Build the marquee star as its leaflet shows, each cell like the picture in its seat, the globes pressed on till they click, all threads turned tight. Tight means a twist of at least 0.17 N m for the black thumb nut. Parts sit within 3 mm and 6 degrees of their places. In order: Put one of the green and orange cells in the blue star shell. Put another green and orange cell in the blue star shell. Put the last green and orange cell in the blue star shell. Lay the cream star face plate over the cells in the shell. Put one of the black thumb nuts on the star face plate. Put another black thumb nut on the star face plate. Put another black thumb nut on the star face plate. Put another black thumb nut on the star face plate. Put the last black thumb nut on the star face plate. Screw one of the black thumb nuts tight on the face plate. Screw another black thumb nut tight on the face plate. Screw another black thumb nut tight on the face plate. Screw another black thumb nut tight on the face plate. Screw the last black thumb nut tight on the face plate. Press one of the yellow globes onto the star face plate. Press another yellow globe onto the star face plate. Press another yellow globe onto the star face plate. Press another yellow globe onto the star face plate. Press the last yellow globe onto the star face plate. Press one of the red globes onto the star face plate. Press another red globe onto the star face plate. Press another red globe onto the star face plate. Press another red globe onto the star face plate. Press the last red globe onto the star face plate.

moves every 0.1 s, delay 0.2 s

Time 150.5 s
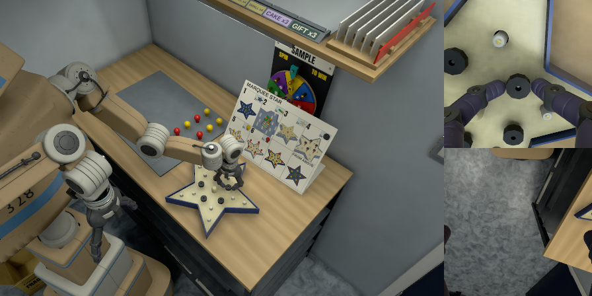C550 R439688341500600500541500591126t500426646i500574647e396616308 L510777430500600500595500468022t500520647i500481647e445712432

L498500500500525500500t500491497i500514495
L499499499500547500500t500488496i500517493
L498499500500560499500
L498499500500562499500
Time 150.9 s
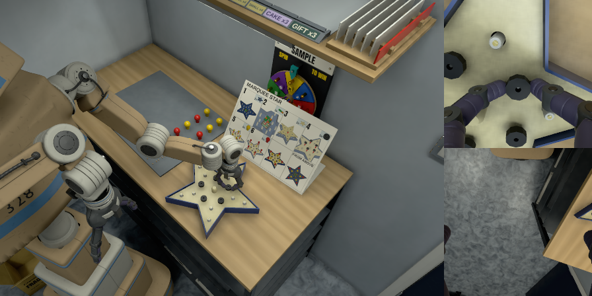C550 R439688341500600500541500591126t500426646i500574647e396616308 L510778430500600500585500448020t500519646i500482646e444713434

L498499500500562500500
L498499500500563500500i500516494
L498499500500563500500
L498499500500563500500
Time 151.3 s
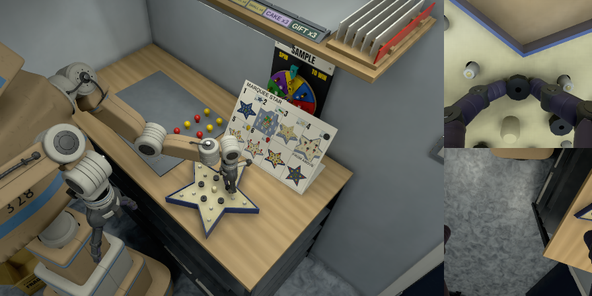C550 R439688341500600500541500591126t500426646i500574647e396616308 L510778430500600501514501401019t500518646i500483646e442716437

L498499500500562500500
L498499500499563500500
L498499500499563500500
L498499500500563500500e511491508
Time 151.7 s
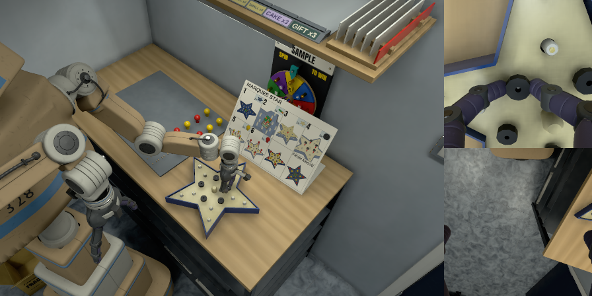C550 R439688341500600500541500591126t500426646i500574647e397616308 L510778430500600501432501427019t500518646i500483646e442716439

L498499500500563500500
L498499500500562501500
L499499500500562501500
L498499500500563500500
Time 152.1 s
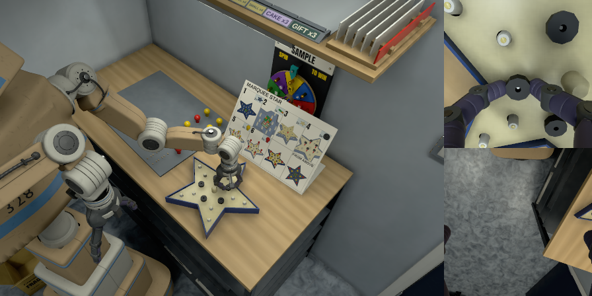C550 R439688341500600500541500591126t500426646i500574647e397616308 L510778430501600500400501507019t500518646i500483646e445713442

L498499500500562500500
L499499500500563501500
L499499500500564501500
L498498500500563500500
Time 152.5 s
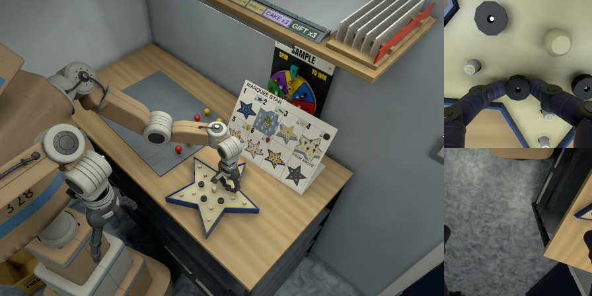C550 R439688341500600500541500591126t500426646i500574647e397616308 L510778430501600501442500582019t500518646i500483646e450707446

L498498500500563500500
L499499500500563501500
L499499500500562501500
L498498500500559500500t500492497i500512496
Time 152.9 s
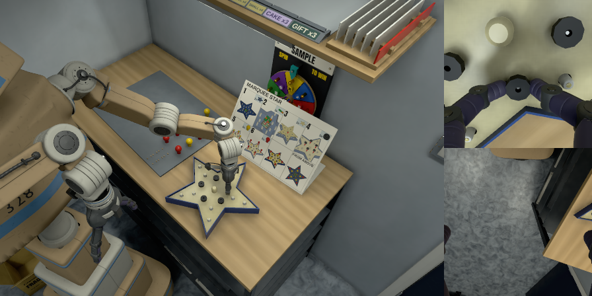C550 R439689341500600500541500591126t500426646i500574647e397616308 L510778430500600500528500596019t500518646i500483646e455701448

L498498500500538500500t500497499i500504499
L499497500t500501500i500499500
L498495500500498500500t500503500i500497500
L498493500500487499500t500503500
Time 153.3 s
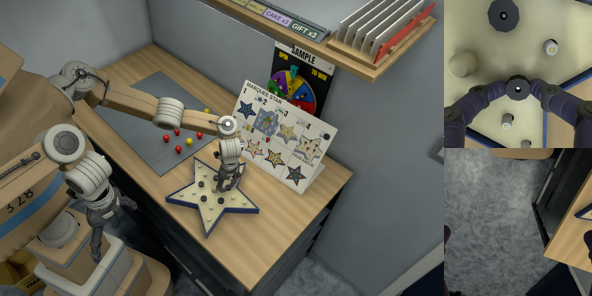C550 R439689341500600500541500591126t500426646i500574647e397616308 L510778430500600500581500558020t500518646i500482646e458697449

L498491500500468499500e497506499
L498490499500450500500e495508497
L497492499500440500500e494509495
L497495499500438500500t500501500i500499500
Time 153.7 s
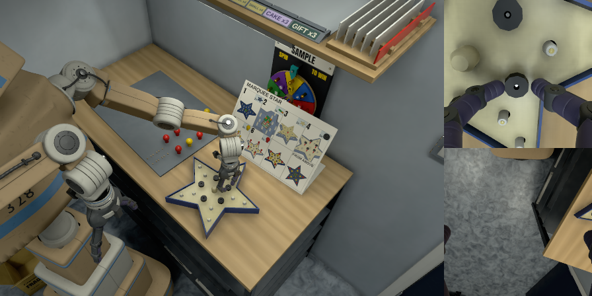C550 R439688341500600500541500591126t500426646i500574647e396616307 L510775430500600500552500586026t500521646i500479646e456700449

L497497499500438500500
L497498500500439500500
L498498499500437499500
L498498500500437499500
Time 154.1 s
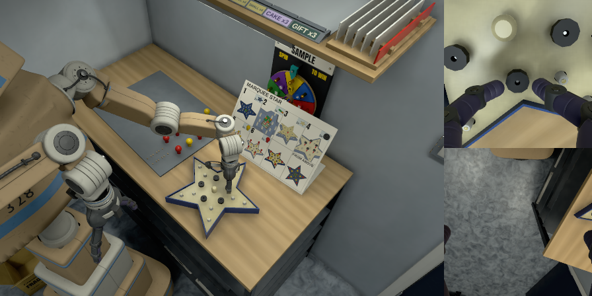C550 R439688341500600500541500591126t500426646i500574647e397616307 L510775430500600500468500595027t500522646i500478646e453704447

L497498499500439500500
L497498499500439500500
L498497499500439500500
L498498500501438499500
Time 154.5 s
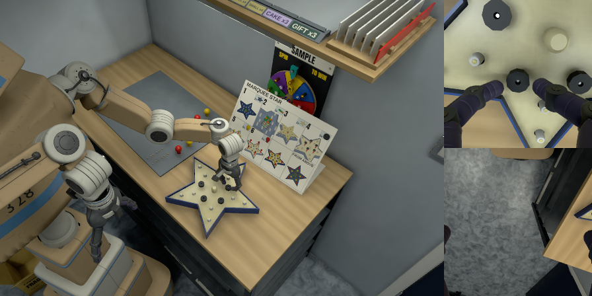C550 R439688341500600500541500591126t500426646i500574647e397616307 L510775430500600500407500536028t500522646i500478646e448710443

L498498500501440499500
L498498499501440499500
L499498499500439500500
L499498499500438499500
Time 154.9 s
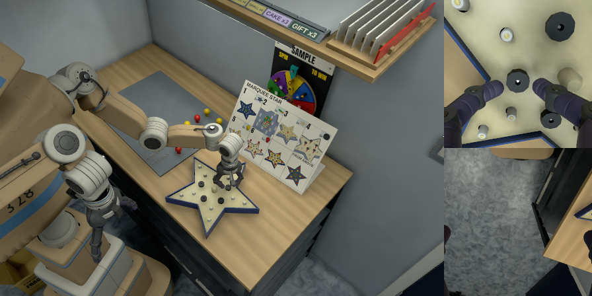C550 R439688341500600500541500591126t500426646i500574647e397616307 L509775430500600500413500451028t500522646i500478646e443715440

L498498500500438499500
L498498500501439500500
L498498500501439500500
L499498500501439500500
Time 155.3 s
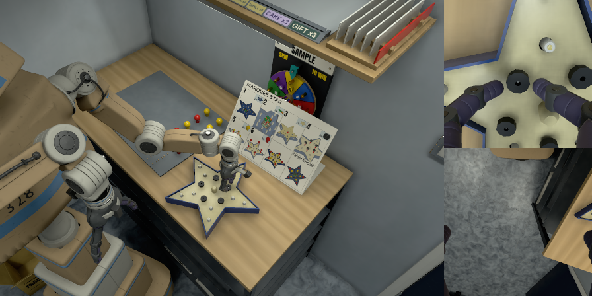C550 R439688341500600500541500591126t500426646i500574647e397616308 L509775430500600499472500404028t500522646i500478646e441716438

L498498499500439499500
L498498499500439499500
L498500499500438500500e506495494
L499502500500441500500
